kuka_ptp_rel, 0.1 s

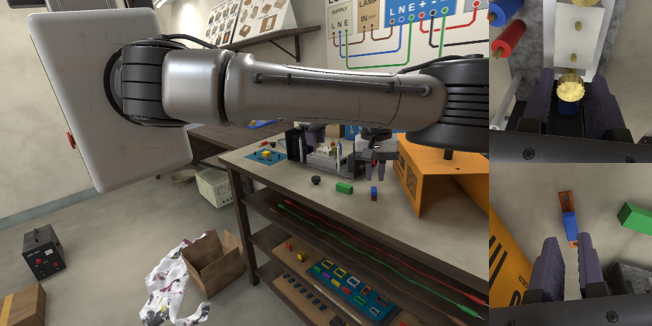R joints 74 49 -90 100 77 -79 19, 518 -261 61, 0 0 -100, -55 84 0, 16. L joints 71 10 -78 71 69 -92 147, 587 2 89, 0 0 -100, -100 3 0, 32. Torso joints 320. Base. Camera -73 -613 395, 47 80 -37, 82 -55 -16

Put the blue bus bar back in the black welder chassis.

L: GRIP(2.0)
